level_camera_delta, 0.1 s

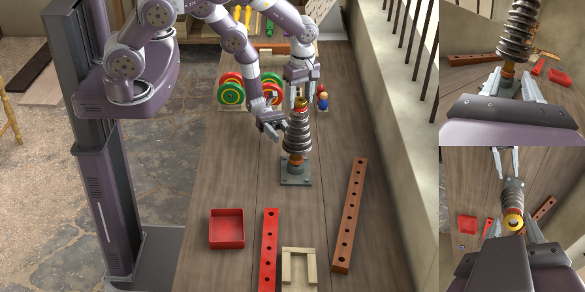R 201 786 1232, 0 100 0, 91 0 41, 52. L 168 977 1311, 35 0 -94, -93 -8 -35, 45. Base. Camera 1869, -3 61 79, 100 5 0

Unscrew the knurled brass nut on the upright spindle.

R500500500500555499500 L500500500 B500500500
